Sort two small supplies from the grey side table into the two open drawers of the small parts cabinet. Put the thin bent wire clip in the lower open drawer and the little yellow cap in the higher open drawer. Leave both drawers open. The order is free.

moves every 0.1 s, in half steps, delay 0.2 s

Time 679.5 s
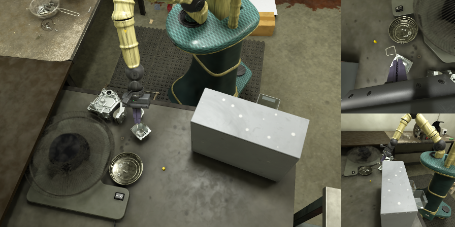C562 R438796397494584446400500510001e442686475

R495510491
R496504495
R501498502
hold
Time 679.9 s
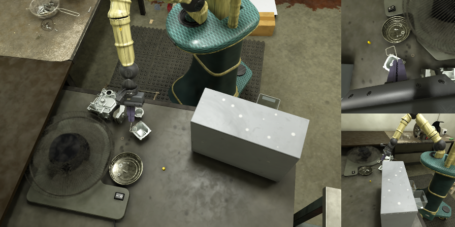C562 R430797400493584446401500514001e441687478

hold
hold
R506500500
R507500499
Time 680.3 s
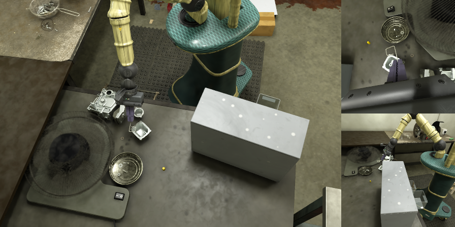C562 R430797400493584446401500514001e441687477

R504500499
hold
hold
R520498514503504500500
